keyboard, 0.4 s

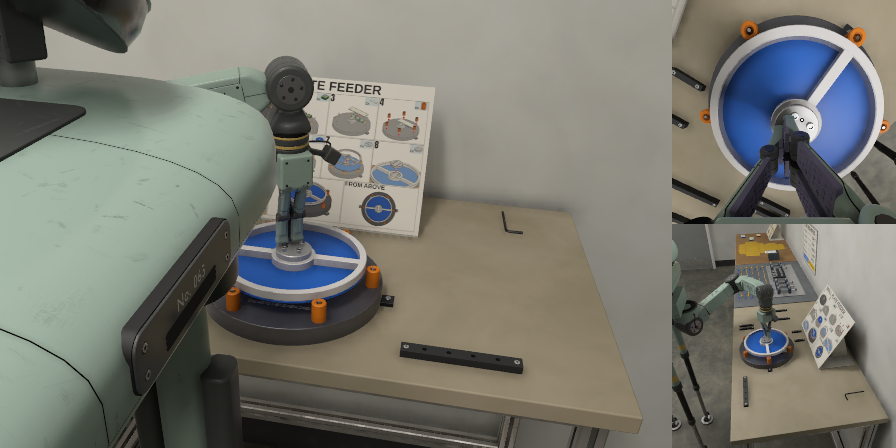R -58 485 921, 1 100 1, 39 1 -92, 0. Base. Camera 589, 2 45 89, 100 -4 0

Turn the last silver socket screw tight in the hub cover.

> e50
